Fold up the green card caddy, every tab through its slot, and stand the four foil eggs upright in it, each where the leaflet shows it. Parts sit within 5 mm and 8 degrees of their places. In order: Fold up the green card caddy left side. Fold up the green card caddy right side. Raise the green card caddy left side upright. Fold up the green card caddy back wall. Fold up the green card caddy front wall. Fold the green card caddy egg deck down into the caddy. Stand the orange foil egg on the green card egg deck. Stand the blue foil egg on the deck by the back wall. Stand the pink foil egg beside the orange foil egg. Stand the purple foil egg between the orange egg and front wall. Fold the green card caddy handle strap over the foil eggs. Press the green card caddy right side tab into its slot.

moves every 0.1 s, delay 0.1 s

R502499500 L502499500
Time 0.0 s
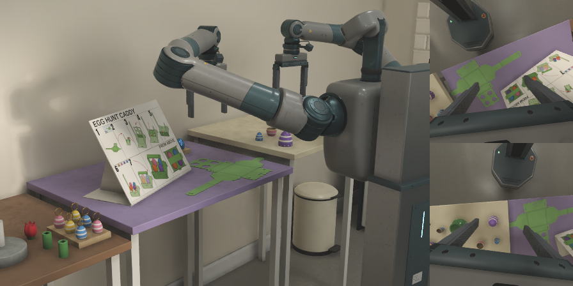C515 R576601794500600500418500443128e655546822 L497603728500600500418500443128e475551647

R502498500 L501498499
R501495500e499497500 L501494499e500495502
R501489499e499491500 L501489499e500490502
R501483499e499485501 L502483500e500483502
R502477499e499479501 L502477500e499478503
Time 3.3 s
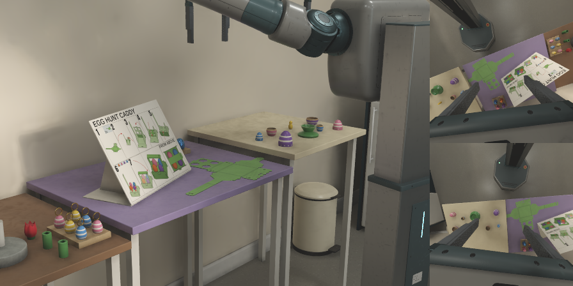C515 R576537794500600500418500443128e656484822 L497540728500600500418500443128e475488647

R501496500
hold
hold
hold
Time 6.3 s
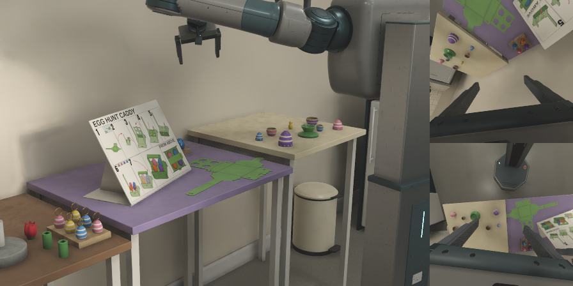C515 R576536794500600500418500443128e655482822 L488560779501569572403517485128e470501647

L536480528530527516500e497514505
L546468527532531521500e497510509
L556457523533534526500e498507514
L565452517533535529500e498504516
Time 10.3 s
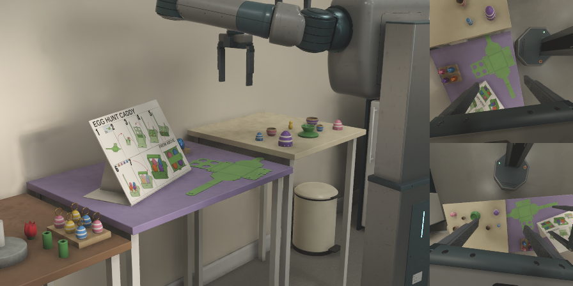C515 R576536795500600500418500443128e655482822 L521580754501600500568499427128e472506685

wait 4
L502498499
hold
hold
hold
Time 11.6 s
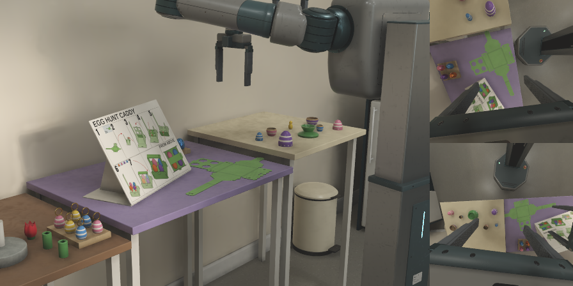C515 R571537791500600499420499440128e650482821 L517579749499600499571500429128e471506680

B488536555
B489533551
B492524537
B496511518
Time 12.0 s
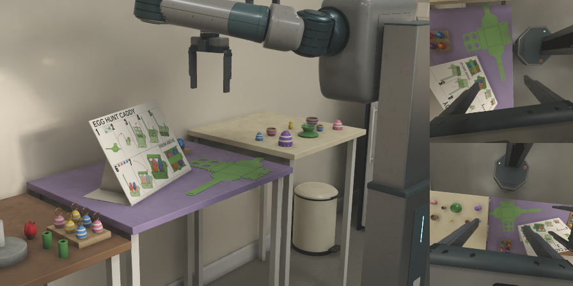C515 R543536764501600501430501428128e620482810 L497580714501600500581500441128e464506643

hold
L506498508
hold
hold
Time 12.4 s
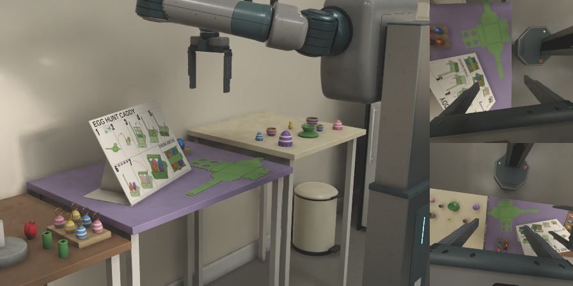C515 R544536766500600499431499427128e616482808 L498579715500600499581500442128e463506637

hold
hold
hold
hold
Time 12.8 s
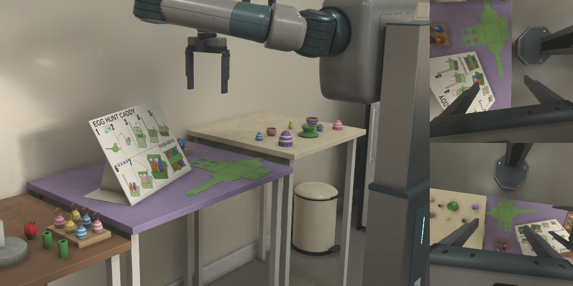C515 R542536763501600500432500427128e614482807 L496579712500600500582500442128e463506635

hold
hold
hold
hold
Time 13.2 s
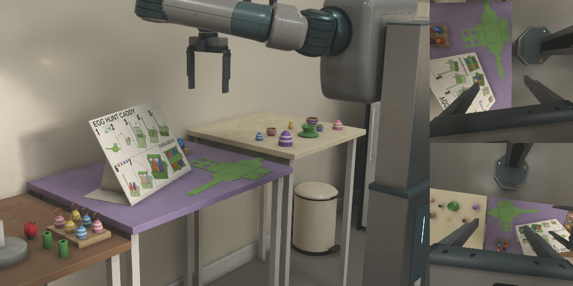C515 R543536764500600500431500427128e614482807 L497579713500600499582500442128e463506635

hold
R502508502500505500460 L502503501500500500460
R504518506500511500460 L503508504500500500460
R505534511500520500460 L504518508500499500460
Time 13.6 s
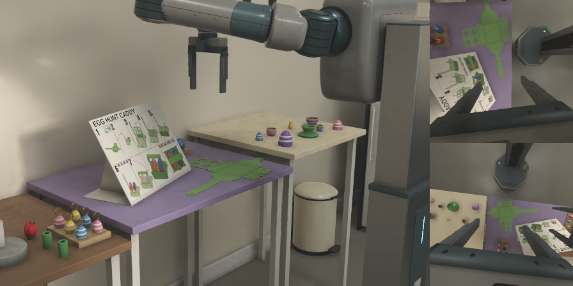C515 R543537764500600500430500429108e614482807 L497580713500600500582500442095e463506635

R506547515500528500460 L505526511500499500460
R507557517500534500464e510525514 L505534514500498500500
R507561518500537501500e511526514 L506540516
R508563518500538501500e510527513 L507542517501498501500
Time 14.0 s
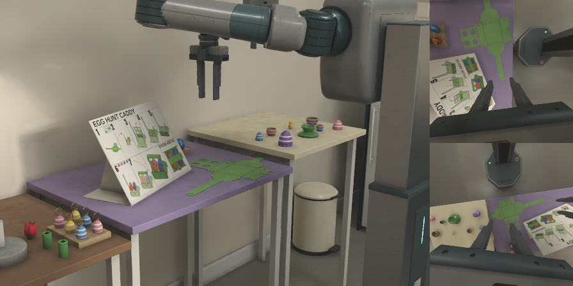C515 R544552768501600500412501452048e617488810 L498588717500600499582499443048e463510639

R508563518500538501500e510529513 L508544517501498501500
R508563518500538500500e508530512 L508545516
R508563518500538500500e507531511 L506545516501498500500
R507563518500538500500 L505546513
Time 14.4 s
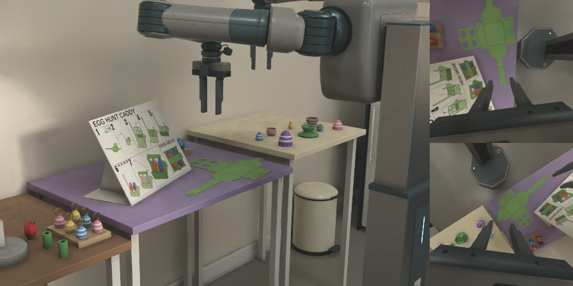C515 R546572774500600500400500492048e620496815 L500602722500600500584500445048e463517646

R507563518500539501500 L504546511
R507563518501539501500 L504546508501499500500
R507563518501538501500 L503547505e504528514
R507564517501538500500e502536506 L502547502
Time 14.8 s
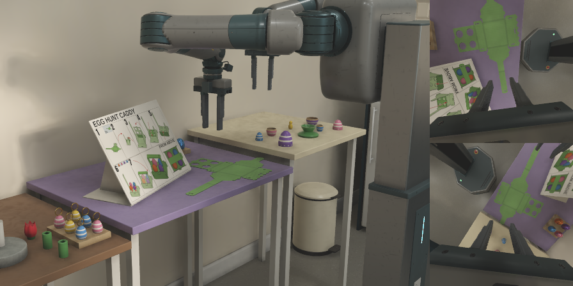C515 R548592780500600500406500533048e622506818 L501617726500600500584500446048e464526652

R507564515500536500500e502537505 L502548500
R506566512500528500500e498537503 L501548500
R505569509500518501500e495541501 L501549499
R503572505501509501500e492543499 L500549499e503521504
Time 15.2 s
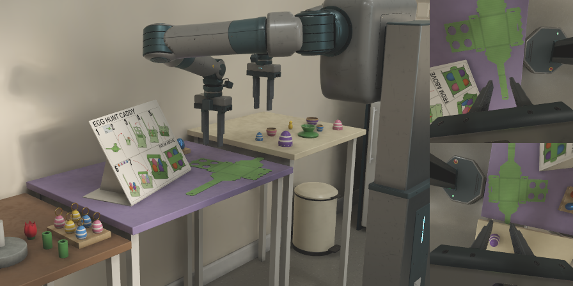C515 R550612785501600499424501565048e623517819 L501632726500600500584500446048e465535654

R502574502e490545497 L501548499e506531506
R501575500e488546495 L500547499e507533506
R501574500e488547493 L501545499
R501571499e487546491 L501540499
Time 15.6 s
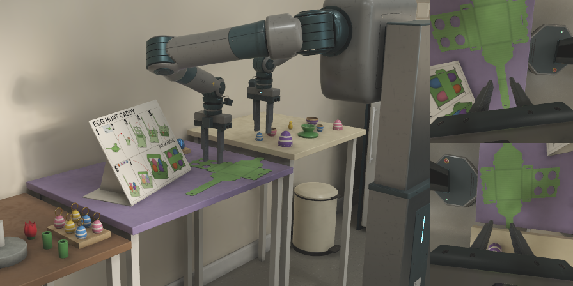C515 R550636786500600500427500569048e620531819 L501648726500600500584500446048e466544656

R501566499e490542491 L501533499
R501553499 L501524499
R501538499500500501500 L501516499
R500521499 L501509499
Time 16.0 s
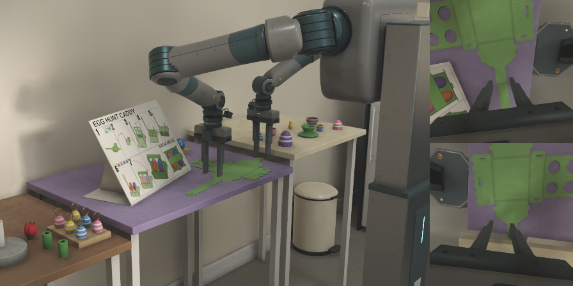C515 R550656786500600500427500569048e617544816 L501658726500600500584500446048e468551657

hold
hold
hold
hold
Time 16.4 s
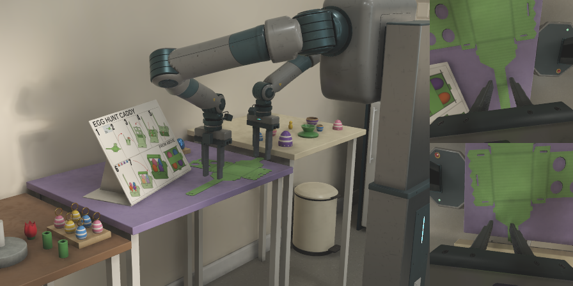C515 R550660786500600500427500569048e616547815 L501660726500600500584500446048e469553658

hold
hold
R501498499 L500498500
R502498499
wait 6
L500505499
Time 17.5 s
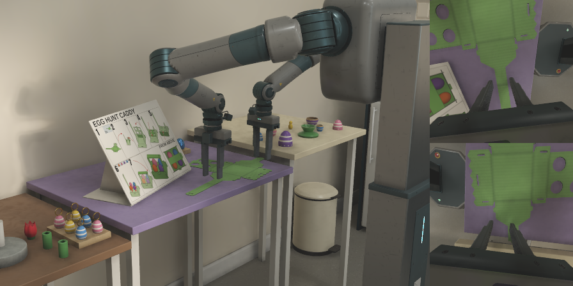C515 R550659786500600500427500569048e617547815 L501660726500600500584500446048e469553658

L500510499
L501514499
L501514499
L501511499
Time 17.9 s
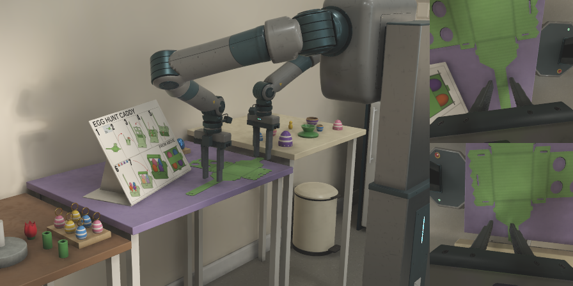C515 R550659786500600500427500569048e617547815 L501663726500600500584500446048e469554658

L501509499
hold
L501503499
L500502500
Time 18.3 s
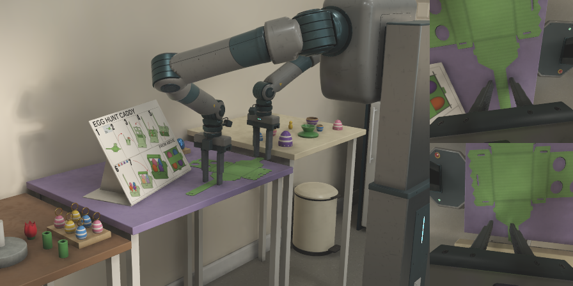C515 R550659786500600500427500569048e617547815 L501665726500600500584500446048e470556658

hold
hold
hold
L500502499500500500494
hold
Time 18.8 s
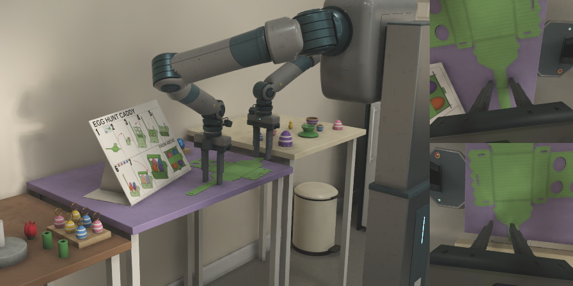C515 R550659786500600500427500569048e617547815 L501665726500600500584500446048e470556658

L501502499500500500494
hold
L501502499500500500494
hold
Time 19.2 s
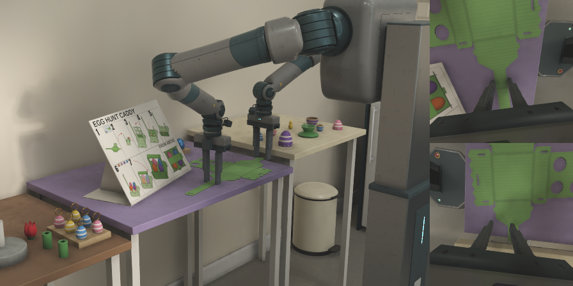C515 R550660786500600500427500569048e617547815 L501665726500600500584500446036e470556659

L501502499500500500494
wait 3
L501500499
L500499498
L496499497500502500500
L491498494500504500500
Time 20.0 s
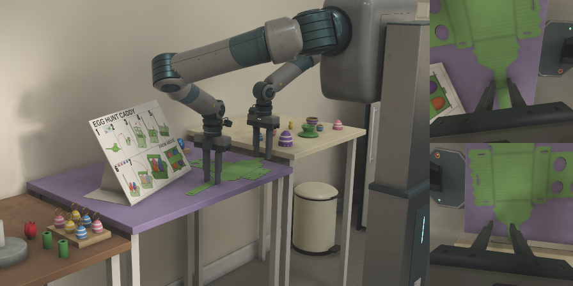C515 R550660786500600500427500569048e617547815 L501665726500600500584500446033e470556659

L484498492500507500500
L479498490500509500500
L476499489500510500500
L476499490500510500500
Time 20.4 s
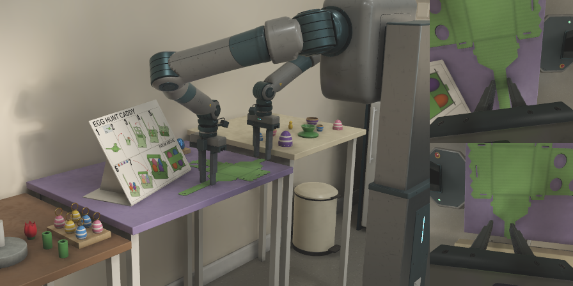C515 R550659786500600500427500569048e617547816 L496665724500600500580500440033e469555656

L479500491500509500500
L482500492500508500500
hold
L494499497
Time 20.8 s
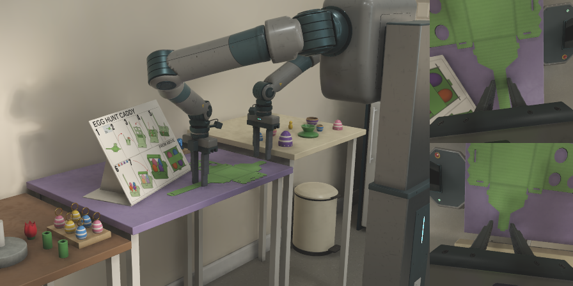C515 R550659786500600500427500569048e617547816 L489665721500600500574500433033e468553652

hold
hold
hold
R500504500
R499509500
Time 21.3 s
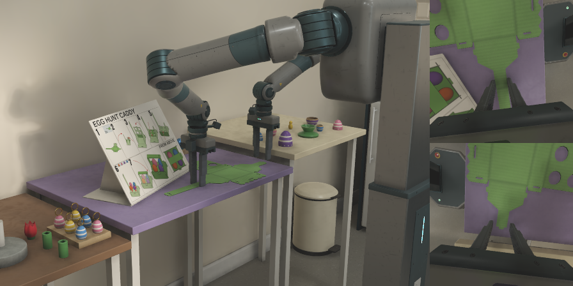C515 R550659786500600500427500569048e617547815 L488665721500600500573500432033e467553651

R500513500
R500513500
R501511500
R501508499
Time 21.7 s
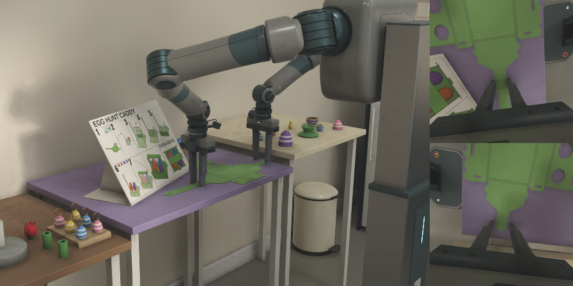C515 R550663786500600500427500569048e616549815 L488665721500600500573500432033e467553651

R501506499
R500504499
hold
hold
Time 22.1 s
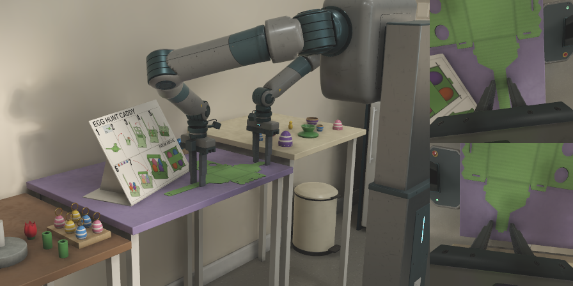C515 R550665786500600500427500569048e616551814 L488665721500600500573500432033e467553651

hold
R501501500500500500494
hold
R500502500500500500494
hold
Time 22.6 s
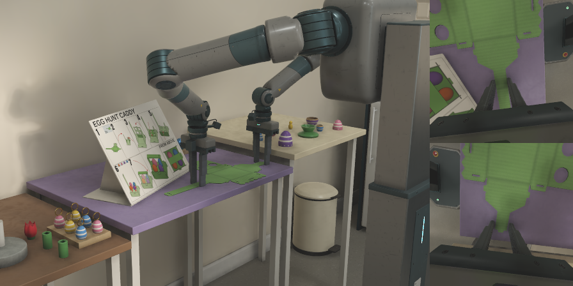C515 R550665787500600500427500569041e616551814 L488665721500600500573500432033e467553652

R501501499500500500494
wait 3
R501501499500500500494
hold
hold
R501500499
R501498499501500500500
R501493499504500497500 L501500499
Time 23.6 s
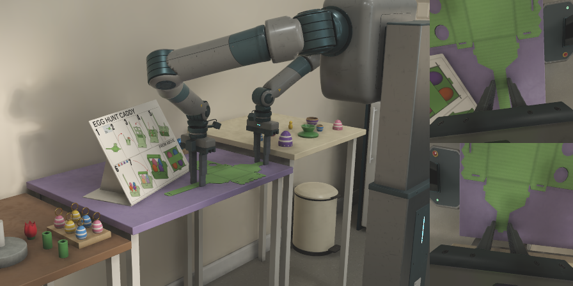C515 R550665787500600500427500569033e616551814 L488665721500600500573500432033e467553652

R501488499508500493500
R499481498512500489500 L501500499500500500500
R498476497516500485500
R497472495519500483500
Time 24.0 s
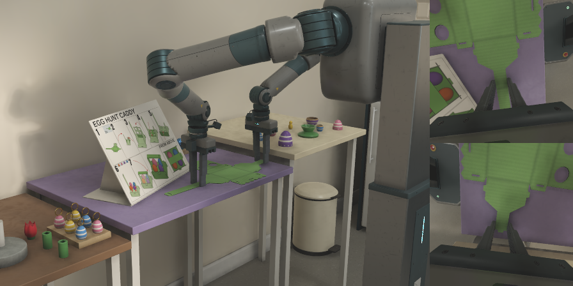C515 R550663787506600506427500569033e610549813 L488665721500600500573500432033e467553651

R495470493521500481500e436484467
R494470492521500481500e434486461
R492471491520500482500e438490458
R492475491517500484500
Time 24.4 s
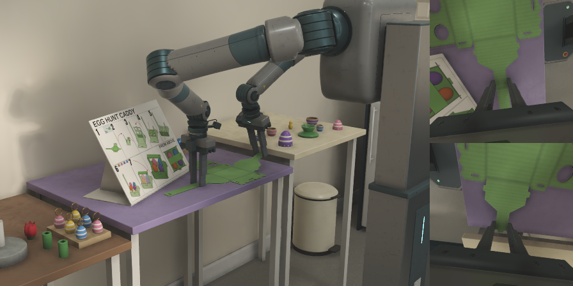C515 R549655785525593527428500569033e592544804 L488665721500600500573500432033e467553652

R493480491514500487500
R496487493509500492500
R498493496504500497513
R500500499497500503500
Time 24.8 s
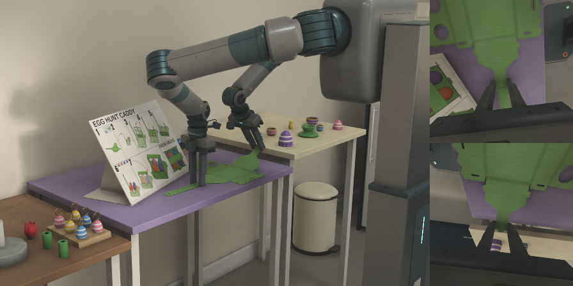C515 R546648783540582542428500569033e578543793 L488665721500600500573500432033e467553652

R502506501491500509500
R505513504483500516500
R506518505476500522500
R507521505471500527500
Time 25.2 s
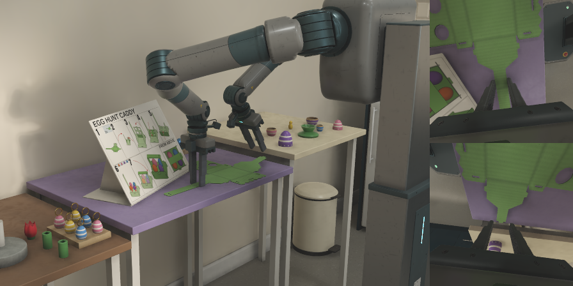C515 R546649783534586537428500569046e582543797 L488665721500600500573500431033e467553652

R506521505468500530500
R506520505467500531500
R506518505467500532500
R506516505467500532500
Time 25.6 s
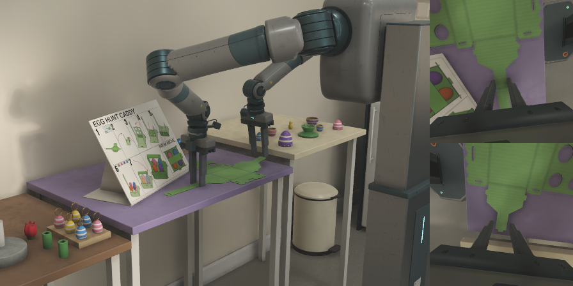C515 R548656784507600506428501569046e608545813 L488665721500600500573500431033e467553651

R506514506469500531500
R504510507474500526500
R503507507481501521500
R501503505488501514500
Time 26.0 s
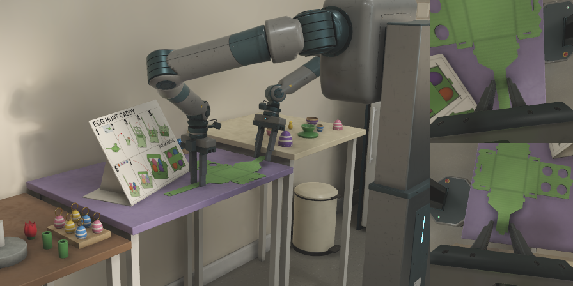C515 R550661785477593473427502568046e637555818 L488665721500600500573500431033e467553651

hold
hold
hold
hold
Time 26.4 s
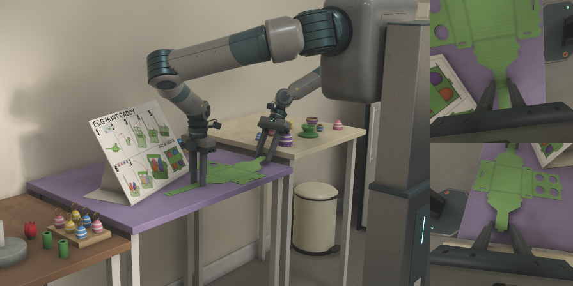C515 R550662787466587464427500569046e645559818 L488665721500600500573500431033e467553652

hold
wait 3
R501500499 L500495499497500503500
R502501498 L500489499493500507500
Re496498500 L501482500488500511500
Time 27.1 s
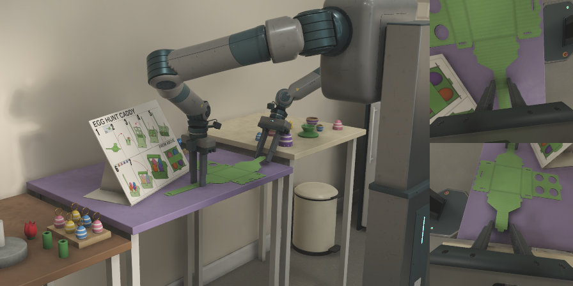C515 R550662787466586463427500569046e646559818 L488665721499600499573500431033e467553652

R502500498500501500497 L503477502485500514500
L504473503482500518500
L505470505479500520500e525484571
R501499499500500500497 L507469507477500522500
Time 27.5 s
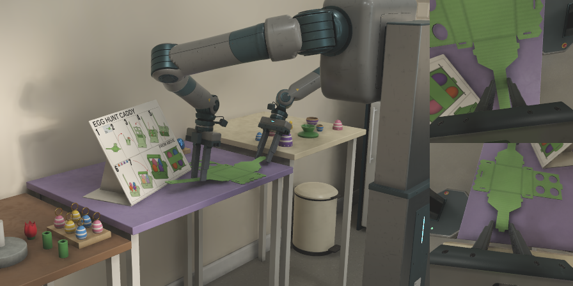C515 R550663786465586464428500569043e646559818 L489659722487598486573500431033e470549664

L509468509476500523500
R500499499501500500497 L512469510476500523500
L513470512476500523500
R500498499500500500497 L514473513478500522500
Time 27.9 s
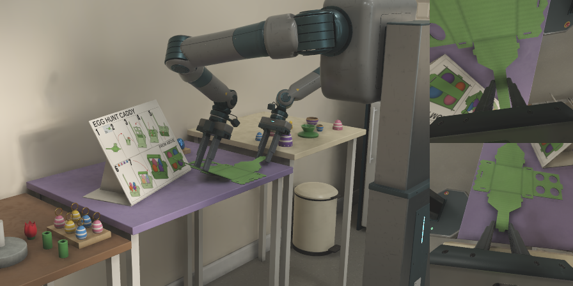C515 R550663786465586464428500569037e645559818 L491650724465586463573500431033e480546686

L514477513480500520500
R500499499500500500497 L513481511483500517500
R500499498 L511485509486500513500
L508490506
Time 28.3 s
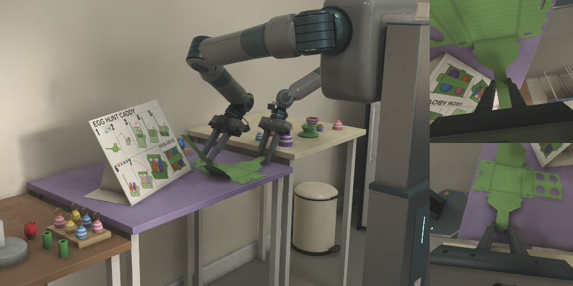C515 R551663787465587464428500569033e645558818 L495643728448566445573500432033e497548705

R500499498500500500496 L505496503497501503540
R499499498500500500509 L507502502504500497540
L512507503510500490540
R500499498 L520511506517500483540
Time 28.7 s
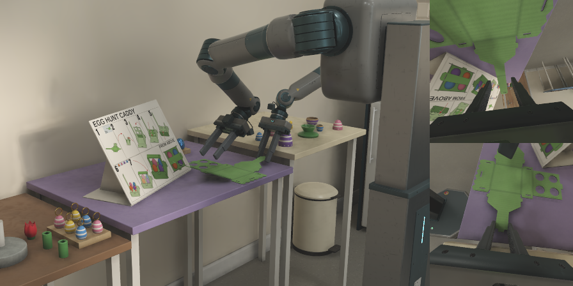C515 R550663786465587464428500569033e645558818 L497641730444558441573500431072e503550710

L528515508522500477540
L533516510526499473518
L535516512528499471500
L536515513529499470500
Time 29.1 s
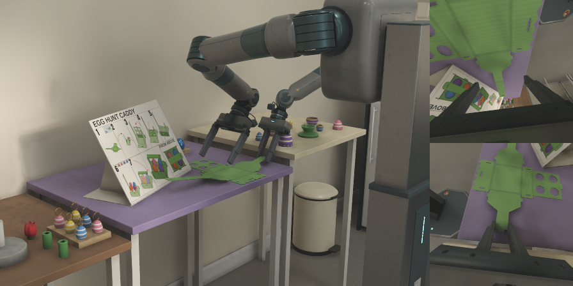C515 R550663786465587464428500569033e645558818 L504646733458579455572499431128e493547702

L537514513529499470500
L538513514529499470500
L537512514528499470500
L534515513527499472500
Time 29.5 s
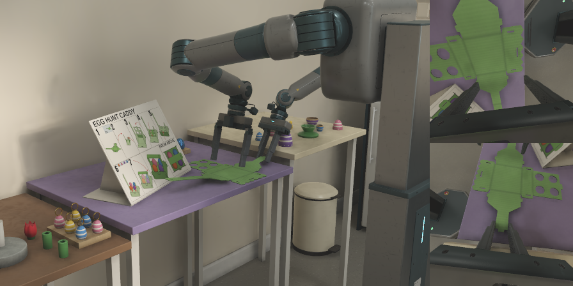C515 R550663786465587464428500569033e645559818 L516651737487597482572497431128e481549685

L529519511524499475500
L521525507518499482500
L513529504
L507526502
